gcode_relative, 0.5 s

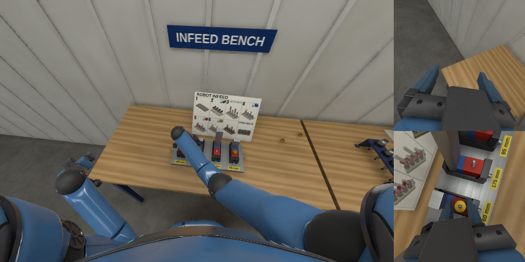R 561 -27 85, 15 -47 -87, -95 -31 0, 35. L 393 508 264, 58 55 -60, 71 -70 5, 94. Base. Camera 106 -1 851, 61 -2 -80, -3 -100 0

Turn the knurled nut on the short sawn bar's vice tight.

T1 G91 G1 X0.4 Y0.0 Z0.1 A0.4 B-0.1 C57.2 S34.6
